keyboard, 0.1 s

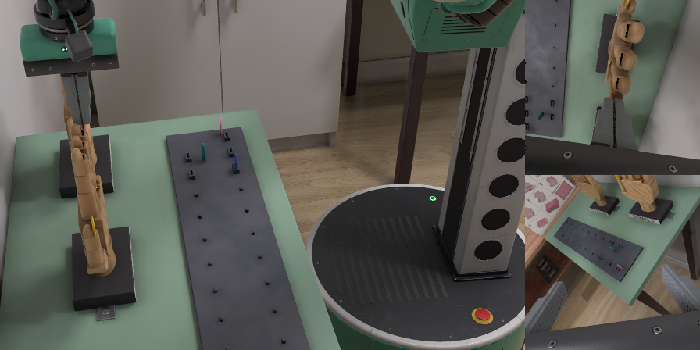R -66 526 1306, -24 55 -80, -80 36 49, 110. L -238 545 822, -1 100 -1, -98 -1 -20, 1. Base. Camera 787, 0 62 79, 100 0 0

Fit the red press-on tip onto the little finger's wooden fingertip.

L> f1 x1
